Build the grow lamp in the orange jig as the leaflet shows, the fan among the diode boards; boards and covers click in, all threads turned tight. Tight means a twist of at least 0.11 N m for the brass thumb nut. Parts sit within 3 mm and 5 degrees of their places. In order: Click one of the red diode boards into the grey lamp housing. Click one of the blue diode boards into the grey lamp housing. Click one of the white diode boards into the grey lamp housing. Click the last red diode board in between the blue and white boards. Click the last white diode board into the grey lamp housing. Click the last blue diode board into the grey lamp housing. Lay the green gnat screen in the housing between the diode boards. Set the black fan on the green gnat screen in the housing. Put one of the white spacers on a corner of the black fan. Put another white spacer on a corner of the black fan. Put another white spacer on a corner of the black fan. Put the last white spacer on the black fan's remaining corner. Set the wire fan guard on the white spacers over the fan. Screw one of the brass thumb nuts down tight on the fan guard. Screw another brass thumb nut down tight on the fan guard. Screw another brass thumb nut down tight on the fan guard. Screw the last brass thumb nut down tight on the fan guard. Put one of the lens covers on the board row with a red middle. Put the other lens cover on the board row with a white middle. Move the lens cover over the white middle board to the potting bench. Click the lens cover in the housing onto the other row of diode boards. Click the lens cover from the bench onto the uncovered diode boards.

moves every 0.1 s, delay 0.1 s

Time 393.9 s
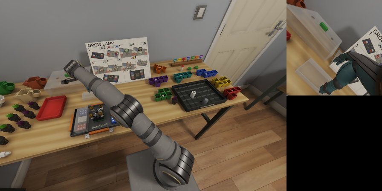C548 R416617374500600500473500596074t513496604i518583605m503583605e487574300

R502539500
R501532500
R501523501
R501512501
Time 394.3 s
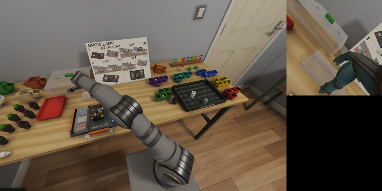C548 R416630374500600500473500596074t513496604i518583605m503583605e486574299

hold
R501500500
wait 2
R501500500500500501500t500507500i500494500m500494500
Rt500512500i500488500m500489500
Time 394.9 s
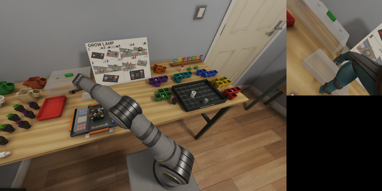C548 R416631374500600500473500596072t513497604i518582605m503582605e486574299

Rt500513500i500488500m500488500
R501500501t500512500i500488500m500488500
Rt499500500i500499500m500491500
Rt500507500i500497500m500499500
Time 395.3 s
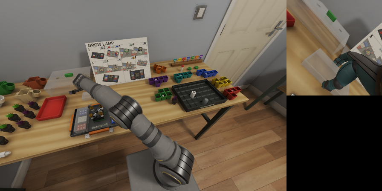C548 R416631374500600500473500596054t513505604i518572605m503572605e486574299

R501500500t500515499i500494500m500499499
Rt501522498i500491499m501498499
Rt501520498m501496499
R501497500t501520498i499488499m500493499
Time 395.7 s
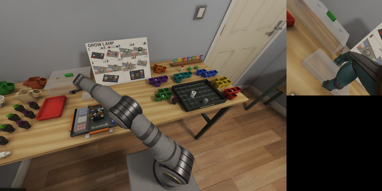C548 R416631374500600500473500596053t513507604i518573605m504573605e486574299

R501485500t501520498i499486499m500492499
R501470501
R502453501
R503444499500501500500
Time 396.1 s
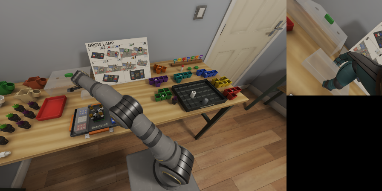C548 R416623374500600500473500596053t513507604i518572605m503573605e487573299

R508445494500507500500
R513455490499513500500
R518472486499518500500
R520487485500521500500
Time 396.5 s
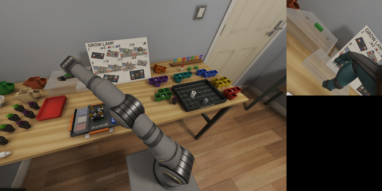C548 R420606371499600499486500599053t513507604i518572605m503573605e488571297

R522496484500522500500
R522499484500522500500
R522499483500522500500
R522500483500522499500
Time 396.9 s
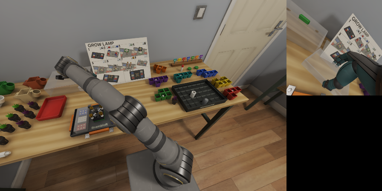C548 R427605365499600500511500599053t513507604i518572605m503573605e490567293

R521499483500522499500
R521499484500522499500
R521500484499522500500
R522500484499522500500
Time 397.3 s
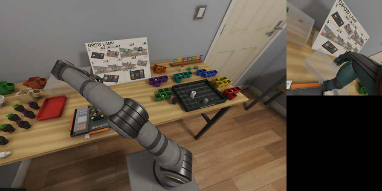C548 R434605359499600500538500593053t513507604i518572605m503573605e491564288

R522499484500522500500
R521499483500521499500
R521499484500522499500
R522500484499522499500
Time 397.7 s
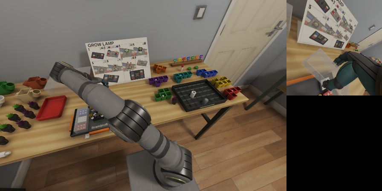C548 R442605353499600500562500579053t513507604i518572605m503573605e492562285

R522500484499522500500
R522499483499521500500
R521499483500521500500
R521500484500522499500
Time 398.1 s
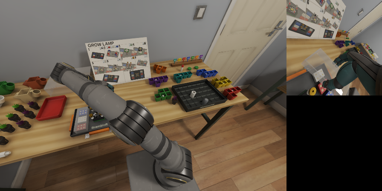C548 R450605346499600500583500556053t513507604i518572605m503573605e494560283

R521502484500522499500
R520508485499521500500
R517525488499517500500
R511540492499511500500
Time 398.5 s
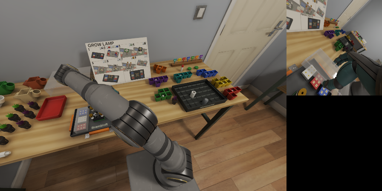C548 R457609340500600500595500532053t513507604i518572605m503573605e496559281

R506544496500506500500
R503537499500502500500
R501526500
R501519500
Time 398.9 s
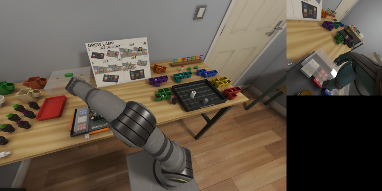C548 R459623339500600500596500528053t513507604i518572605m503573605e494560281

R501514500
R501511500
R500508501
R500506501
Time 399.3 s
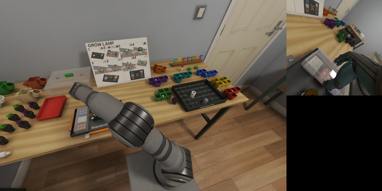C548 R459627339500600500596500528053t513507604i518572605m503573605e494560282

hold
Rt503521497
hold
hold
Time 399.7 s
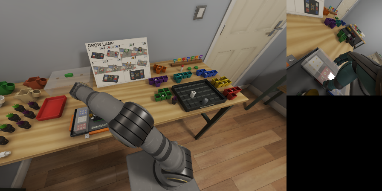C548 R459627339499600500596501528053t513508604i518572605m503573605e493560282

R500500500
R500496500
R500494501
R501493501
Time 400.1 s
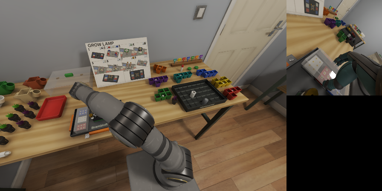C548 R459626339500600500596501528053t514507604i517572605m503573605e494560281

hold
hold
hold
hold
R498500499500499500500t500520497i500486499
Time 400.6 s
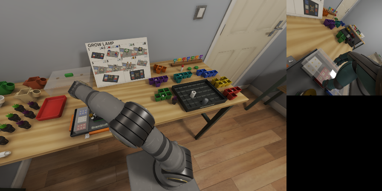C548 R459625339500600500596500528053t514507604i517572605m503573605e494560281

R497501498
R497503499500499500500
R499505500
R500507501
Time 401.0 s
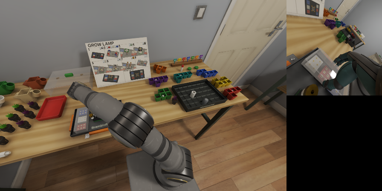C548 R458626338500600500596500529053t513507604i518572605m503573605e493560281

R501507500
hold
hold
hold
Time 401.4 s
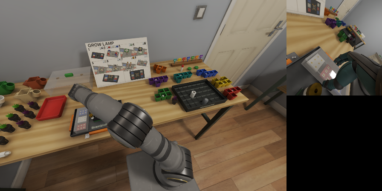C548 R458628338500600500596500529053t513507604i518572605m503573605e493561281

R501501501t501524497i500484499m500492499
R502501501500501500500t501528495i500481498m500490499
R502502501
R501502501t502529495i499481498
R501502501
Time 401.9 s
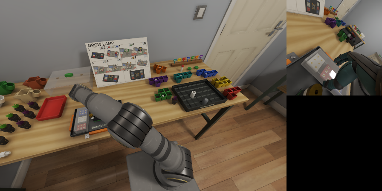C548 R458629338500600500596500528052t513507604i518572605m503573605e493561282

R501502500
R501501500
R501501500
R500501501
